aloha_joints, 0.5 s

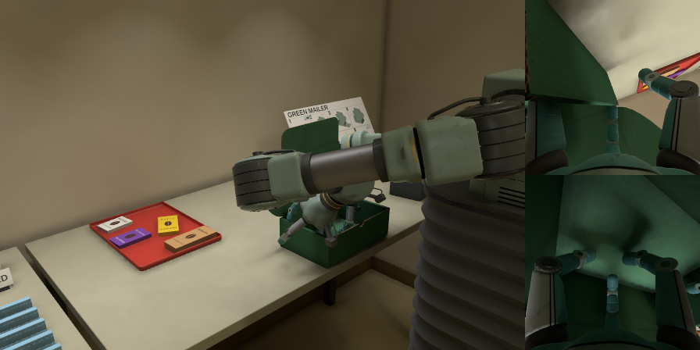R joints 63 18 -79 92 90 -102 13, 519 -24 804, 15 11 -98, 0 99 11, 40, tips 0 -35 144, 22 12 142, -21 12 142. L joints 73 35 -104 124 59 -109 52, 515 152 849, 66 10 -74, -16 99 -1, 79, tips 0 50 147, 44 -25 147, -37 -21 146. Torso joints 366. Base. Camera -221 874 1367, 72 -61 -33, -65 -76 -3
[1.280, 0.604, -1.814, 2.157, 1.029, -1.897, 0.906, 0.56, 0.000, 0.050, 0.147, 0.044, -0.025, 0.147, -0.037, -0.021, 0.146, 1.108, 0.313, -1.371, 1.600, 1.577, -1.779, 0.221, 0.28, 0.000, -0.035, 0.144, 0.022, 0.012, 0.142, -0.021, 0.012, 0.142, 0.366, 0.000, 0.000, 0.000]

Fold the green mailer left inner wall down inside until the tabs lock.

[1.282, 0.599, -1.815, 2.132, 1.055, -1.870, 0.876, 0.45, 0.000, 0.050, 0.147, 0.044, -0.025, 0.147, -0.021, -0.017, 0.143, 1.083, 0.337, -1.340, 1.654, 1.467, -1.711, 0.194, 0.59, 0.000, -0.050, 0.146, 0.043, 0.025, 0.147, -0.043, 0.025, 0.147, 0.366, 0.000, 0.000, -0.001]
